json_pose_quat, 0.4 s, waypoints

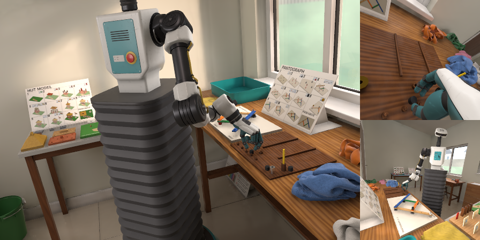R 146 -405 44, 0 0 -100, 5 -100 0, 22, tips 15 28 124, 24 65 126, 6 65 125, -10 40 66, -22 39 60. Base. Camera -1045 -725 634, 83 45 -34, 44 -89 -12
{"arm": {"position": [0.146, -0.405, 0.044], "rotation": [0.002, -1.000, -0.026, 0.000], "gripper": 0.022, "thumb": [0.015, 0.028, 0.124], "index": [0.024, 0.065, 0.126], "middle": [0.006, 0.065, 0.125], "ring": [-0.010, 0.040, 0.066], "little": [-0.022, 0.039, 0.060]}, "base": [0.000, 0.000, 0.000]}

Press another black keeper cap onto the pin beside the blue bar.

{"arm": {"position": [0.147, -0.405, 0.027], "rotation": [-0.001, -1.000, -0.026, 0.000], "gripper": 0.021, "thumb": [0.015, 0.029, 0.124], "middle": [0.006, 0.066, 0.125], "little": [-0.021, 0.039, 0.060]}}
